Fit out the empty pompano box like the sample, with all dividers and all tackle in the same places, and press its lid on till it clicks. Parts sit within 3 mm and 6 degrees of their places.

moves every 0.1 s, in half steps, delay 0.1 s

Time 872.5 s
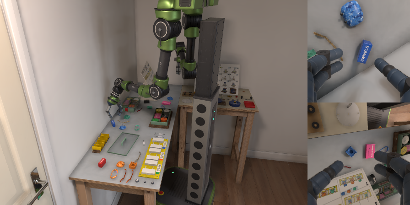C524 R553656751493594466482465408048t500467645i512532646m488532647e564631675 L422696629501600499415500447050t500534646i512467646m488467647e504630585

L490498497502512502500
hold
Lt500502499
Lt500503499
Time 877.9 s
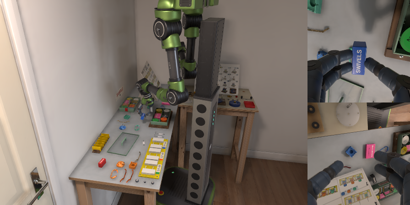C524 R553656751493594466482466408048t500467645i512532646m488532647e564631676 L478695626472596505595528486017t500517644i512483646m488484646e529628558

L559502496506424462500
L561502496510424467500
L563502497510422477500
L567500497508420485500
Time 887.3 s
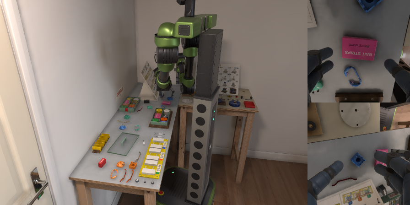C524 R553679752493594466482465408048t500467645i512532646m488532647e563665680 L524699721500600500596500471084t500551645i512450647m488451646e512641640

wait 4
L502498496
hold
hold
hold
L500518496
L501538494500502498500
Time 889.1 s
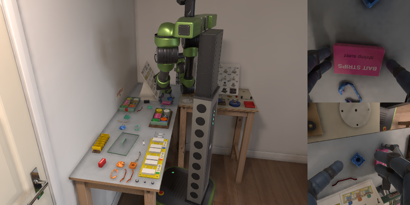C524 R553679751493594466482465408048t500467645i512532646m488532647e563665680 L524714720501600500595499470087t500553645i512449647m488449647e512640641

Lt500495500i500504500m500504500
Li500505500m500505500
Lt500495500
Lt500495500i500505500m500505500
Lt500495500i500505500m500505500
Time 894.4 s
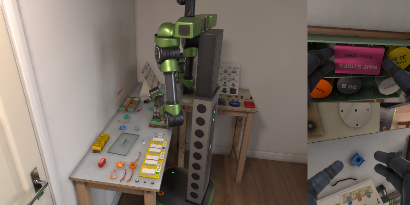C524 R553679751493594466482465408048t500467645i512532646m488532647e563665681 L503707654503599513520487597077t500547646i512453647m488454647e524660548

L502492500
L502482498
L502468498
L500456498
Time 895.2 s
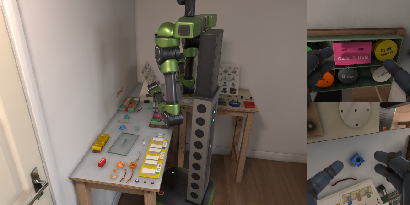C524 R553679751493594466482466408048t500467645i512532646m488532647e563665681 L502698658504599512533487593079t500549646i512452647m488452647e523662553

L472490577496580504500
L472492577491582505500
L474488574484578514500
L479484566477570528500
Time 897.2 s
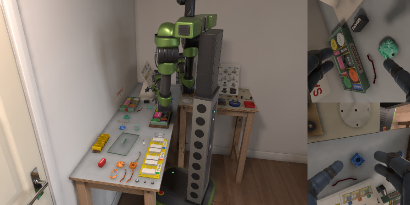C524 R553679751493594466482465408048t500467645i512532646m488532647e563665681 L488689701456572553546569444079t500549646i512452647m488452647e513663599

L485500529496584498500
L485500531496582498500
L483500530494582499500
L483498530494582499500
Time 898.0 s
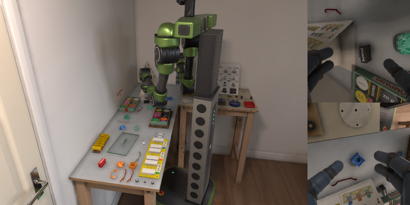C524 R553679751493594466482465408048t500467645i512532646m488532647e563665681 L484690712519578559476562426079t500549646i512452647m488452647e504658611

L489506531470574517500
L491506531467570523500
L493508529469568529500
L493510529470568535500
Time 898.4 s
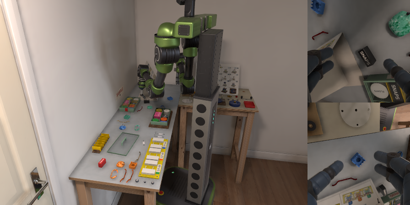C524 R553679752493594466482465408048t500467645i512532646m488532647e563665681 L482691718531589533438545435079t500549646i512452647m488452647e500649627

L495510528472568539500
L495510528476568542500
L495510528481568542500
L495512528488570541500
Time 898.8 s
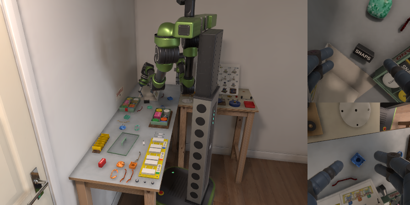C524 R553679752493594466482465408048t500467645i512532646m488532647e563665680 L481694723518598507409519462079t500549646i512452647m488452647e502640640

L496510522492558533500
L499504512498536522500
L500500504
hold
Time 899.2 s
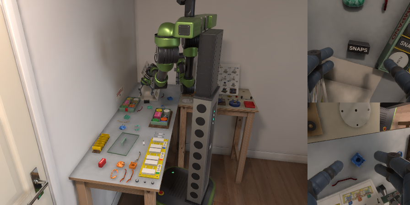C524 R553679752493594466482465408048t500467645i512532646m488532647e563665680 L479695726500600499400500492079t500549646i512452647m488452647e507638642

hold
hold
L502518496500504500500t500496500i500504500m500504500
L505540494500506500500t500495500i500505500m500505500
L505558494500506500500
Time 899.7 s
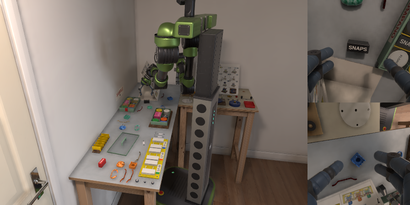C524 R553679752493594466482465408048t500467645i512532646m488532647e563665680 L479696727500600500400500493079t500548646i512453647m488453647e507639642

L502564496502504500500t500495500i500505500m500505500
L502556496t500495500i500505500m500505500
L502544496t500498500i500502500m500502500
L502524496t500495500i500504500m500504500
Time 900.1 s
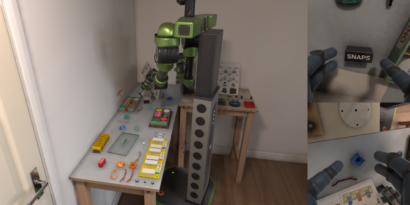C524 R553679752493594466482465408048t500467645i512532646m488532647e563665680 L480707726500600500400500496067t500542646i512459647m488459647e507639642

L500510498t500498500i500501500m500501500
Lt500495500i500504500m500504500
Lt500501500i500501500m500501500
Lt500501500
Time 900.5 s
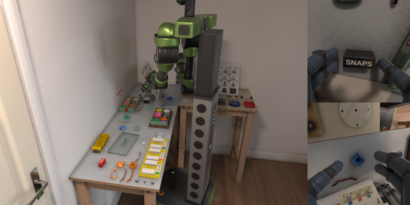C524 R553679752493594466482465408048t500467645i512532646m488532647e563665680 L480710726500600500400500496059t500538646i512462647m488462647e507638642

hold
Lt500495500i500505500m500505500
Lt500495500
Lt500495500i500505500m500505500
Lt500495500i500505500m500505500
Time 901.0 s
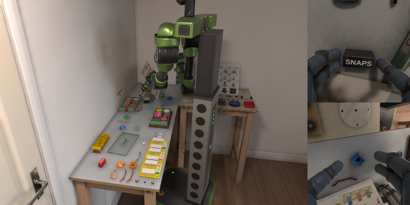C524 R553679752493594466482465408048t500467645i512532646m488532647e563665680 L480710726500600500400500496053t500535646i512466647m488466647e507638642

Lt500495500i500505500m500505500
Lt500495500i500505500m500505500
Lt500498499i500502499m500502499
Lt500494498i500505499m500505499
Lt500489497i500508498m500508498
Lt500488497
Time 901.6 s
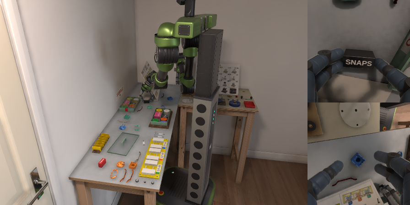C524 R553679752493594466482465408048t500467645i512532646m488532647e563665680 L480710726500600500400500496047t500533645i512469647m488469647e507638642

L502488496i500509498m500509498
L502472496
L500454498
L500440498
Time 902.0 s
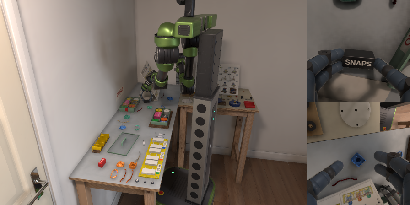C524 R553679752493594466482465408048t500467645i512532646m488532647e563665680 L480709726500600500400500496045t500531645i512469646m488469647e507639642

L508436485500502500500
L524440460500506500500
L544456426498508500500
L563474394498510500500
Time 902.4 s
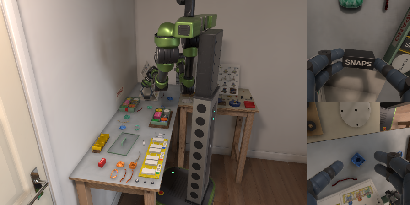C524 R553679752493594466482465408048t500467645i512532646m488532647e563665680 L481698724500600501400500497045t500531645i512469646m488469646e508642638

L576490373498512500500
L583496364500514500500
L585500362500514498500
L585500362498512498500
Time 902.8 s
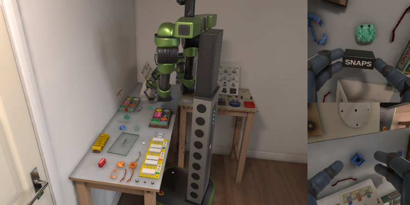C524 R553679751493594466482465408048t500467645i512532646m488532647e563665680 L492695705499600501400499504045t500531645i512469646m488469646e513655618

L585502362498512500500
L585502362498514500500
L582502366498514500500
L575502375498512500500
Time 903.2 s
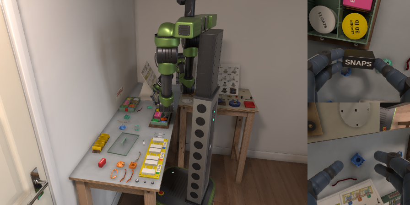C524 R553679752493594466482465408048t500467645i512532646m488532647e563665681 L507695681500600501401499512045t500531645i512469646m488469646e517663595

L563508394498510498500
L549520421498508498500
L531522449
hold
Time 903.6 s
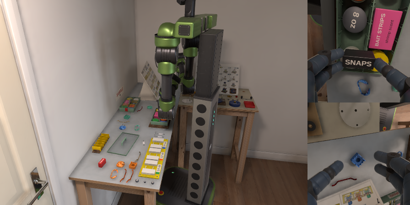C524 R553679751493594466482465408048t500467645i512532646m488532647e563665681 L518696662500600501402500519045t500531645i512469646m488469646e515665578

hold
hold
hold
hold
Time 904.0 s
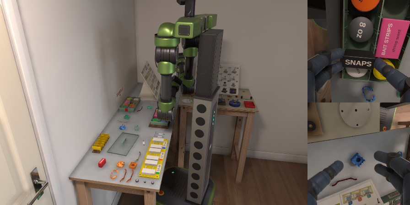C524 R553679752493594466482465408048t500467645i512532646m488532647e563665681 L519698659500600500402500519045t500531645i512469646m488469646e514665575

L500512496498500498500t500492499i500508499m500508499
L498522496499502494500t500493499i500507499m500507499
L498530496t500494499i500506499m500506499
L500528498t500494499i500505499
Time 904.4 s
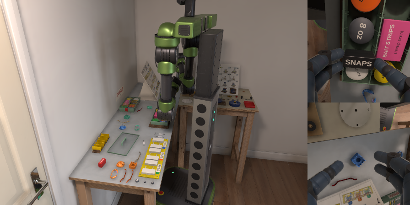C524 R553679751493594466482465408048t500467645i512532646m488532647e563665681 L519701659502600499402502520046t500532645i512469647m488469647e514665575

L500518498m500505499
L500508498
L500502498t500495499i500504499
Lm500504499
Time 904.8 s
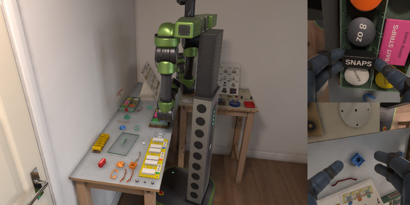C524 R553679751493594466482465408048t500467645i512532646m488532647e563665681 L519704659503600499402503520046t500532645i512469647m488469647e514665574

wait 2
Lt500497500i500502500m500502500
Lt500501500i500501500m500501500
Lt500502500i500498500m500499500
Lt500503500i500497500m500497500
hold
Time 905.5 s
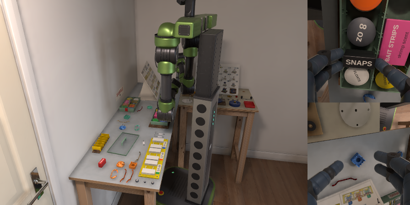C524 R553679751493594466482465408048t500467645i512532646m488532647e563665681 L519704659503600499402503520049t500534645i512468647m488468647e514665574

hold
L500492498
L500482498
L490474485500496500500
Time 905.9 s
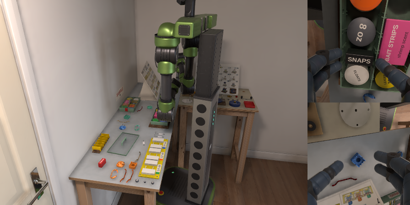C524 R553679751493594466482465408048t500467645i512532646m488532647e563665681 L519703659503600499402503520053t500535645i512466647m488466647e514665574

L468476458500488502500
L443482428500478502500
L420488401500470502500
L407492386500466500500
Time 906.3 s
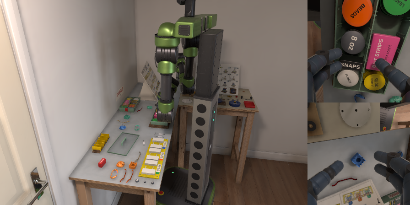C524 R553679752493594466482465408048t500467645i512532646m488532647e563665681 L514700653503600499401503514053t500535645i512466647m488466647e513665569

R500498496 L402496379500464500500
L400496377500464502500
L400496377500464502500
L404494379500464500500
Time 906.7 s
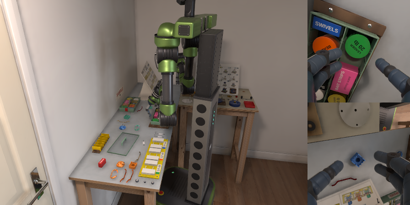C524 R553679751493594466482465408048t500467645i512532646m488532647e563665681 L495699631503600501400503491053t500535645i512466647m488466647e516662551

L409494386501466494500
L417494393503468486500
L427492406506474479500
L436492419509478473500
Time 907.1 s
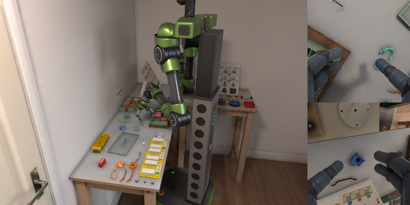C524 R553679751493594466482466408048t500467645i512532646m488532647e563665681 L479698612510600503405510471053t500535645i512466647m488466647e532657543

L441490427513480469500
L443490428516480463500
L444490424518480460500
L442488422522480458500
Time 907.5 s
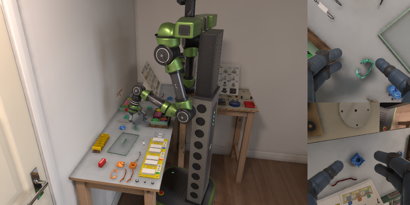C524 R553679751493594466482465408048t500467645i512532646m488532647e563665681 L469696600529595513414532461053t500535645i512466647m488466647e543659560

L437488407520476466500
L429490388512472479500
L425494371498466500500
L424500363482464520500
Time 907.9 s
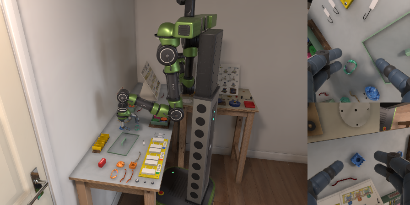C524 R553679751493594466482465408048t500467645i512532646m488532647e563665681 L457694584543586528428551453053t500535645i512466647m488466647e530664576

L428504362466464537500
L432508362455464544500
L434508362451464543500
L434506362454464539500
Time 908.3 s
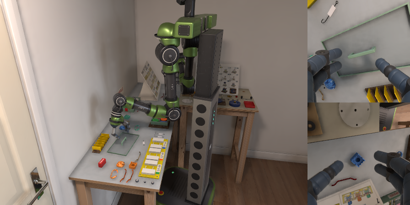C524 R553679751493594466482466408048t500467645i512532646m488532647e563665681 L443695560519596520433527431053t500535645i512466647m488466647e524665578

L432504360463464528500
L428500360474464517500
L430498364485466508500
L433498370491468505500
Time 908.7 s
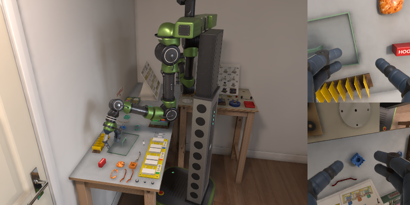C524 R553679751493594466482465408048t500467645i512532646m488532647e563665681 L431696536502600503448503415053t500535645i512466647m488466647e519665578

L443496389494472503500
L457496411496476502500
L472496443
L487496470498492500500
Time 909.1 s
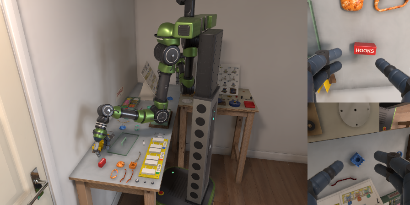C524 R552679751493594466482466408048t500467645i512532646m488532647e563665681 L421696518500600501462501407053t500535645i512466647m488466647e503664571

hold
hold
hold
hold
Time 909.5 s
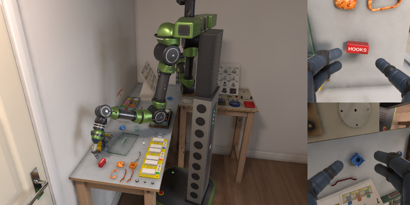C524 R553679751493594466482466408048t500467645i512532646m488532647e563665681 L420696516501600500464500407053t500535645i512466647m488466647e500664569

hold
L500500500
L500500502
hold
L502500502
hold
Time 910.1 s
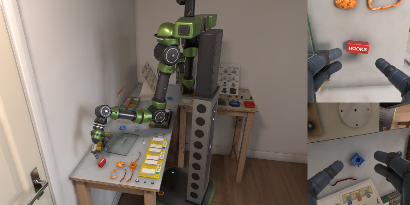C524 R553679751493594466482466408048t500467645i512532646m488532647e563665681 L419696516500600500464500407053t500535645i512466647m488466647e500664569

hold
L502502500t500501500i500499500m500499500
L502518500t500504500i500496500m500496500
L504538500500500502500
L504556500
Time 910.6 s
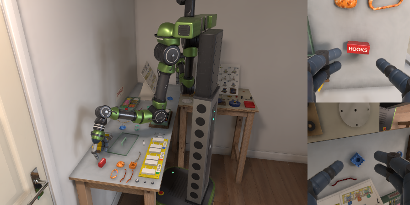C524 R553679751493594466482466408048t500467645i512532646m488532647e563665681 L419698516500600500464500407056t500537645i512464647m488464647e500664569

L504562500
L502556500
L502544500
L502526500
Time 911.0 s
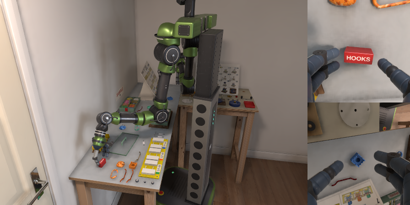C524 R553679751493594466482466408048t500467645i512532646m488532647e563665681 L420708516500600500464500407060t500539645i512462647m488462647e502664570

hold
hold
hold
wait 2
Lt500495500i500505500m500505500
